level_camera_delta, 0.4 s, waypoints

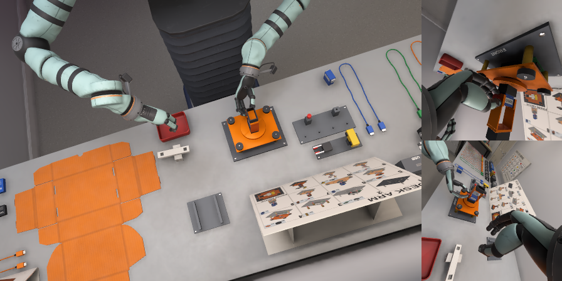R -268 883 371, 0 100 0, 96 0 -29, 32, tips 13 17 105, 21 61 105, 5 62 105. L -29 1021 457, 22 -3 -97, 76 -62 19, 6, tips 12 -30 104, 20 -49 105, 5 -48 105. Base. Camera 1124, -14 93 33, 99 15 0

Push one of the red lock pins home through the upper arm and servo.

R500500500500500500499t500499500i500499500m501501500 L500500500500500500505t500503500i500497500m500498500 B500499500
